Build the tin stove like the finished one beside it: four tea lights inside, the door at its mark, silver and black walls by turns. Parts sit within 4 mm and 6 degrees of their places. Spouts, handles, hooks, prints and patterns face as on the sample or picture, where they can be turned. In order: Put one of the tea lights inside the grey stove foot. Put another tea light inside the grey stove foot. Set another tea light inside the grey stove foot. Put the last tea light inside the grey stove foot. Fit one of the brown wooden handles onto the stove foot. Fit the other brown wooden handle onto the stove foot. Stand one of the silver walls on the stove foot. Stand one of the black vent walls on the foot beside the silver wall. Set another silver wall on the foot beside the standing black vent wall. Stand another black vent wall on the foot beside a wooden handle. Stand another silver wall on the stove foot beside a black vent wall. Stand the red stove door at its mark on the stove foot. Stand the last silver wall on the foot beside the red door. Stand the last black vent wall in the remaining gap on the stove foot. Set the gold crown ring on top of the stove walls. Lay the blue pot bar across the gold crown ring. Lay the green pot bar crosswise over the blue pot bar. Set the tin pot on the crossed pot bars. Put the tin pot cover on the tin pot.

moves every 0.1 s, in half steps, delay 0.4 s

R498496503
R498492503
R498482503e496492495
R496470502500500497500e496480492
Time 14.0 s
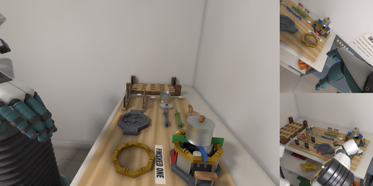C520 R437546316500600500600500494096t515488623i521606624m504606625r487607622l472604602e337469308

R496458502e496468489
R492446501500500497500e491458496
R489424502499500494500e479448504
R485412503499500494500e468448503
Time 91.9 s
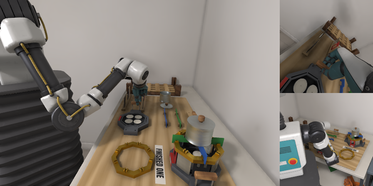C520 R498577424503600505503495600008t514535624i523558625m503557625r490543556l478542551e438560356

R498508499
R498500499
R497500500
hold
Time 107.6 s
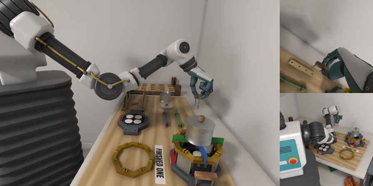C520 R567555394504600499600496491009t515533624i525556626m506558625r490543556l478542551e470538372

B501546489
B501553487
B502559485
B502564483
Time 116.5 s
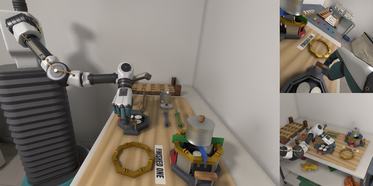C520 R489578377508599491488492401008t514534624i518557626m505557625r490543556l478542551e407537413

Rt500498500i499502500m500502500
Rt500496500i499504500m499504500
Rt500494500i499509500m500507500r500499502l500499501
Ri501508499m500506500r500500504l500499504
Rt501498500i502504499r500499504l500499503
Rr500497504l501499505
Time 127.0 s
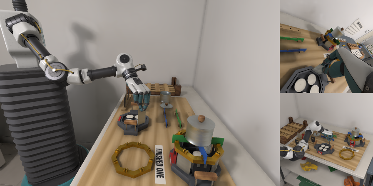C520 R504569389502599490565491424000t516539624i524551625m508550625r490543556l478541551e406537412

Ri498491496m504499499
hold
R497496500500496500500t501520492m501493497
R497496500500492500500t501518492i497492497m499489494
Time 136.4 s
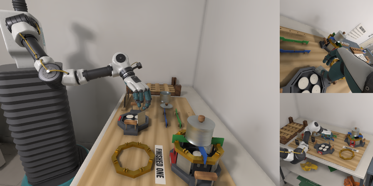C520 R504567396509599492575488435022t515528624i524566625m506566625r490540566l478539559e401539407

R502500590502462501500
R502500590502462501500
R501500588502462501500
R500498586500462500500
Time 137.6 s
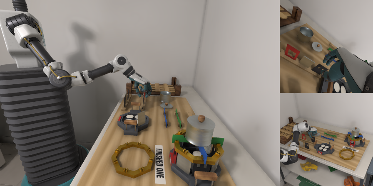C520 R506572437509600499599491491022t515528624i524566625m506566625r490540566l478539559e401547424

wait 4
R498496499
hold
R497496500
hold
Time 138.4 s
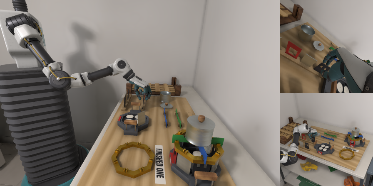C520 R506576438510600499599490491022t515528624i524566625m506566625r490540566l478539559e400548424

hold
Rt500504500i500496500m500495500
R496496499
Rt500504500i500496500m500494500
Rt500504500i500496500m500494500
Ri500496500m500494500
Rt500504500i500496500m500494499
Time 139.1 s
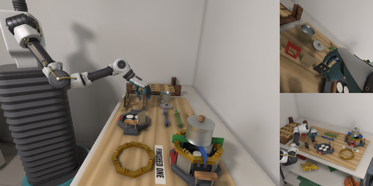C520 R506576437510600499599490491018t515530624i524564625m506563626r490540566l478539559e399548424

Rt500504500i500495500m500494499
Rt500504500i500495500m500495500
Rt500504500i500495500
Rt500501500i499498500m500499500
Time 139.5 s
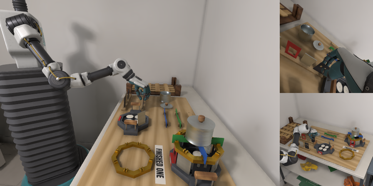C520 R505576437510600499599490491009t515534624i524559625m506557626r490540566l478539559e399548424

Rt500507497i499498498m500496497r500500499
Rt501515494i498495497m499493495r500500497l501500497
R497494500t502519492i498493497m499491495
R497488500m499491495r500500497
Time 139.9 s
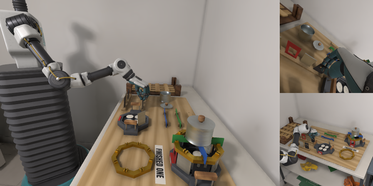C520 R505576437510600499599490491000t515537625i524554625m506552626r490540566l478539559e399548424

R497480500r500500497l501500498
R497474500i499493497m499490495l500500498
R499468492r500500497l500500498
R500464477497500500500l500500498
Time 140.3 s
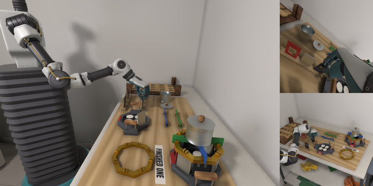C520 R505576437510600499599490491000t515540624i523552624m506552625r490540563l479539557e399548423

R503466447r500501497l500501498
R506476419497500500500
R508482393496500502500
R508482383494500501500r499501499l500501499
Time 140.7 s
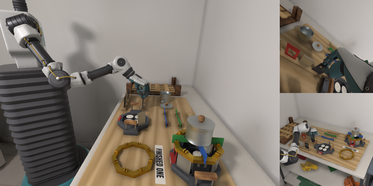C520 R505572437510600500599490491000t516540623i523552624m508551625r490540560l479539555e400547422

R508480388
R506484399496500499500
R503500430r500501499l500501499
R500516460497500500500
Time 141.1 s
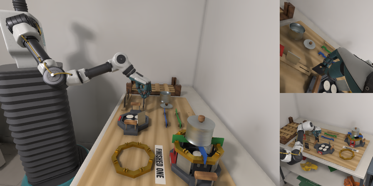C520 R507567419509600497599491492000t516540624i524552624m508551625r490541557l479540552e401539407

R498518486
hold
hold
hold
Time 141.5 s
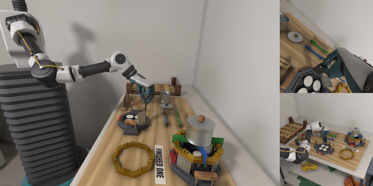C520 R509566403509599495599490492000t516540624i524552624m508551625r490542557l478541552e400533399

R497496500i498494497m497490494r500501500
hold
R499498502498498499500
R499500502498494499500
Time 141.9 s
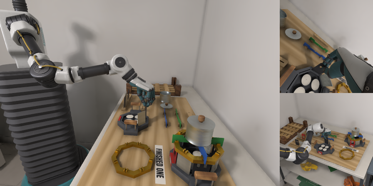C520 R509569401509599494599491492000t516540624i524552624m508551625r490542556l478542551e400533398

R498502499498492499500
R498502499498492499500
R498502499
R499500502500496500500
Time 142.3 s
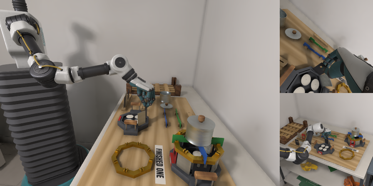C520 R509569401509599494599490494000t516540623i523553624m506551624r490543556l478542551e400533398

hold
R499496502500500500500
R497496500
hold
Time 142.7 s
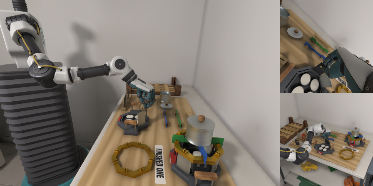C520 R509570400510599493599490497000t516540623i523553624m506551624r490543556l478542551e400533398

hold
R496494502502494501500
R496494502503490500500t501516494m499491495
R497496500503488500500
R496498502503490500500
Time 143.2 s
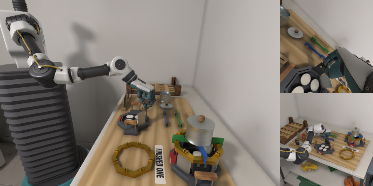C520 R509570400510599494599490498000t516540623i523553624m506551624r490543556l478542551e400533398

R496496502
R496494502502496501500
hold
hold
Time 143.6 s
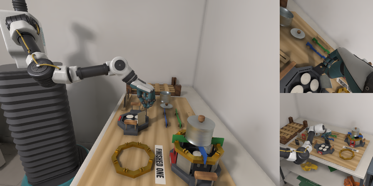C520 R509570400510599496599490504000t516540624i523553624m506551624r490543556l478542551e400532397

R499496502
hold
hold
R499498502500502500500
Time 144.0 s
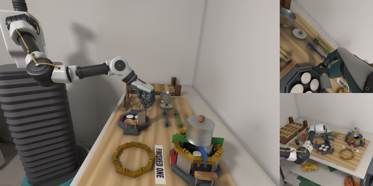C520 R509570400509600497599491506000t516540624i523553624m505551624r490543556l478542551e400531396

hold
R499498502500502500500t500516494i499493498
hold
hold
hold
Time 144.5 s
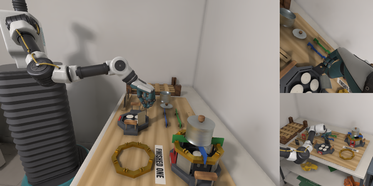C520 R509570400509600497599491506000t516540624i523553624m505551624r490543556l478542551e400531396

R496500505
R495504506
R495504506
hold
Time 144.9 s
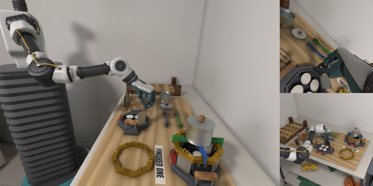C520 R509570400509600497599491505000t515540624i523553625m505551624r490543556l478542551e400531396

hold
hold
R498502499504502501500
R499508494510502500500
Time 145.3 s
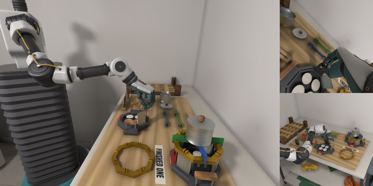C520 R509572401509600497599491505000t515540624i523553625m505551624r490543556l478542551e400532397

R500514490513502502500
R498512489512502501500
R498506496507502500500
hold
hold
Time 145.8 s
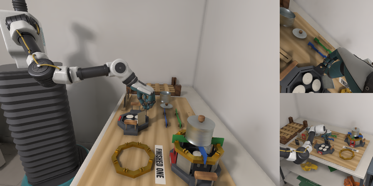C520 R509573401509600500600491504000t515540624i523553625m505551624r490543556l478542551e400532397

hold
hold
hold
R498498503
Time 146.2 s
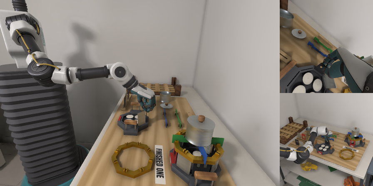C520 R509575399508600505600492502000t515540624i523553625m505551624r490543556l478542551e400531396

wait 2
Rt500508497i499497499m500496498
Rt501500500i500499500m500499500
Rt500498500i500502500m500502500
Rt500496500i500504500m500504500
Rt500490500i501512501m500514500r500499502l500499501
Rt500490500i500511500r500500504l501498505
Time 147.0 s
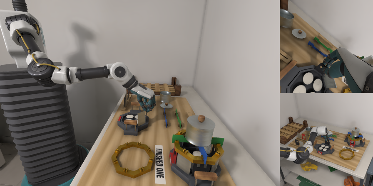C520 R509575400508600505600492502000t515539624i523553625m506551624r490543556l478542551e400531396

Rt500494501r500499504l500499503
Rl501499505
Rr500497504l500499504
Rm501500500r500498504
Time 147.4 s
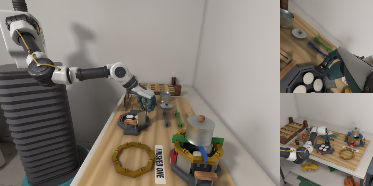C520 R509575400508600505600492502018t515530624i524563626m506562625r490542558l478541553e400531397

Rr500499504l500499502
Rr500500502
Rr500500502l501500501
hold
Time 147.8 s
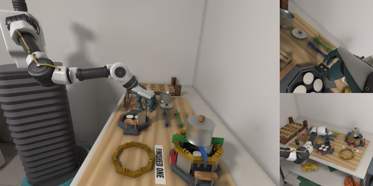C520 R509575400508600505600492502022t515528625i523565625m506565625r490540562l478539558e400531397

R497486500
R498466503
R496454515
R495456536500502500500
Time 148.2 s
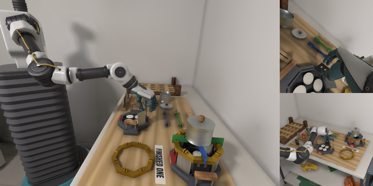C520 R509575400508600505600492502022t515528625i523566625m507565625r490540566l479539559e400531397

R494472568500504500500
R495484596498506499500
R494492614496506499500
R494496621496508499500
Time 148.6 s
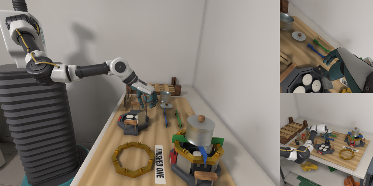C520 R509570401508600505600492502022t515528625i523566625m507565625r490540566l479539559e400530395

R491496621496508499500
R492498620496508499500
R492498617497506500500
R493498608498506499500
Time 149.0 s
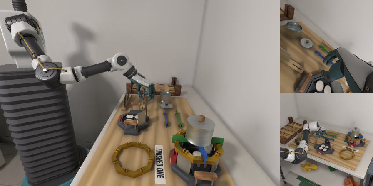C520 R508567419509600503600491499022t515528625i523566625m507565625r490540566l479539559e401536403

R493506588498506499500
R494522561
R495536534
R498542513498500499500
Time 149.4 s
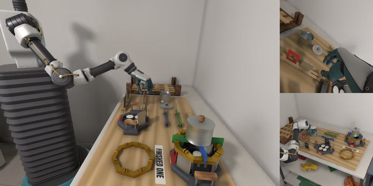C520 R507567442509600501599491494022t515528625i523566625m507565625r490540566l479539559e403545425

R498534503
R497518500
hold
hold
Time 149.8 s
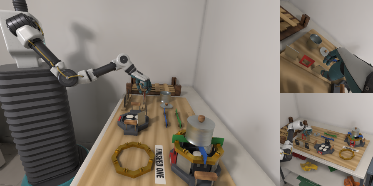C520 R507573453510600499599490491022t515528625i523566625m507565625r490540566l479539559e402549438

hold
hold
hold
R497494498
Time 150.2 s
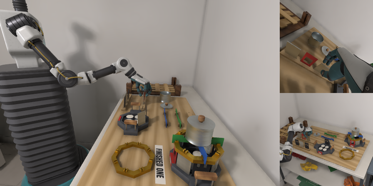C520 R507576453510600499599490491022t515528625i523566625m507565625r490540566l479539559e401549439

hold
hold
hold
R498496503t500507499i500496500m500496500
hold
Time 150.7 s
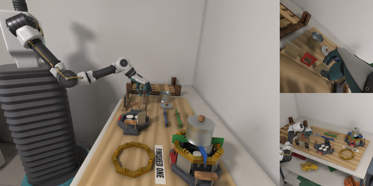C520 R507576452510600499599490491022t515528625i523566625m507565625r490540566l479539559e401549439

R498496503i500496500m500496500
Rt500504500i500496500m500496500
Rt500503500i500496500m500496500
Rt500503500i500496500m500496500
Rt500504500i500496500m500496500
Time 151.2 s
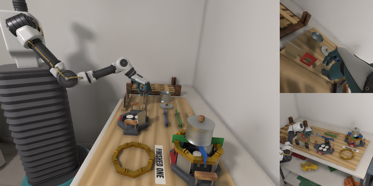C520 R507576453510600499599490491013t515534624i523562625m507562625r490540566l479539559e401549438

Ri500496500m500496500
Rt500504500i500495500m500496500
Rt500504500i500495500m500495500
Rt500503499i500499500m500499500
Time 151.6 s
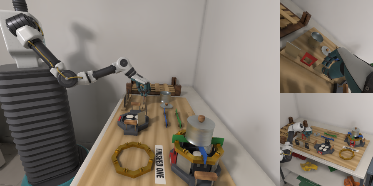C520 R507576453510600499599490491005t515537624i523558625m507557625r490540566l479539559e401549439

Rt501511496i499496498m499496498r500501498l500500498
Rt502518492i498493496m499493495r500500497
Rt502519492i498492496m499492495r500500497l501500497
Rt502519492i498490496m499491495r500500497
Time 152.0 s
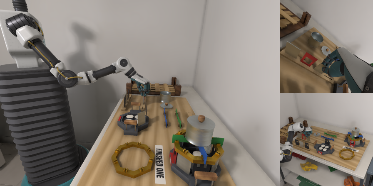C520 R507576453510599499599490491000t515539625i524553626m507553626r490540566l479539559e401549439

Rr500500497l501501498
Rr500500497l500500498
Rr500500497l500500498
hold
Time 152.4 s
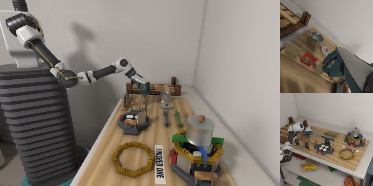C520 R507576453510600499599490491000t515542624i524554625m506554625r490540563l479539557e401549439

Rr500501497l500501498
hold
hold
Rr499501499l500501498
hold
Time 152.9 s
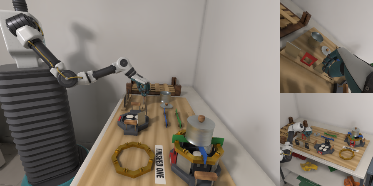C520 R507576453510600499599490491000t515542624i524553625m506553625r491541558l479540553e401549439

hold
R496492502r500501499
R496486502
R497480500
R497472500
R497456500
R497436498
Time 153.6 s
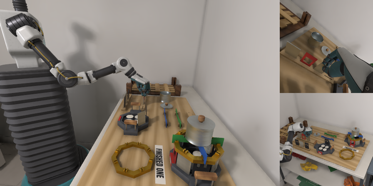C520 R507576453510600499599490491000t515542624i524553625m506553625r490542556l478541551e401549439

R496420482
R495416466500496500500
R496438459499484502500
R496462459497470500500
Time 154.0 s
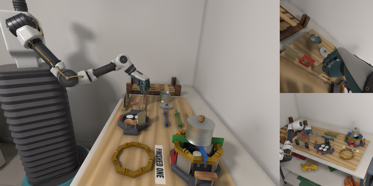C520 R507570453510599499599490491000t515542624i524553625m506553625r490542556l478541551e402549438

R495484454497464500500
R494490448498462499500
R493492440498460499500
R492492434498460499500
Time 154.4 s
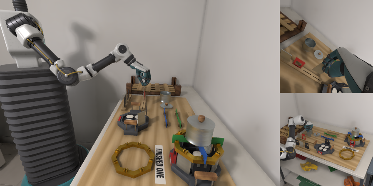C520 R506557446510600499600490498000t515542624i524553625m506553625r490542556l478541551e406545432

R493494430498460499500
R492496431498462499500
R494496432498462499500
R494496435497462500500
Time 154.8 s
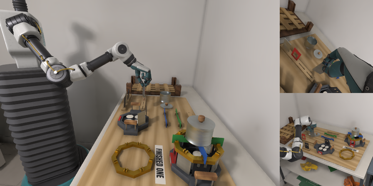C520 R506556436510599500597490524000t515542624i524553625m506553625r490542556l478541551e405540414

R494500438497462500500
R496506446498464499500
R495532464500478500500
R496556479500490500500t502518493i497489496r500501500
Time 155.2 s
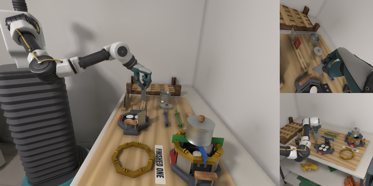C520 R505556422511599501587490548000t515542624i524553625m506553625r490542556l478541551e402529396

R496564492
R497550498
R496526502
hold
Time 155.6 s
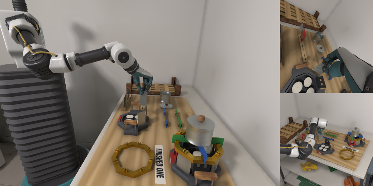C520 R505561412510599502576491565000t515542624i524553625m506553625r490542556l478541551e403522391

hold
hold
hold
R497502500503504500500
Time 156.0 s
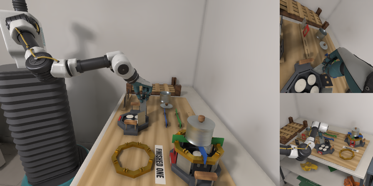C520 R504569412510599502576491565000t515541624i524553625m506553625r490543556l478541551e402525393

R498506499506506499500
hold
hold
R496496502
hold
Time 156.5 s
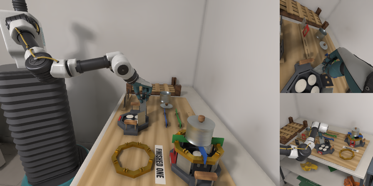C520 R504569412511599503576490564000t515541624i524552625m506553625r490543556l478541551e402525393

hold
hold
hold
R498496503
hold
hold
R495502504
R493508502
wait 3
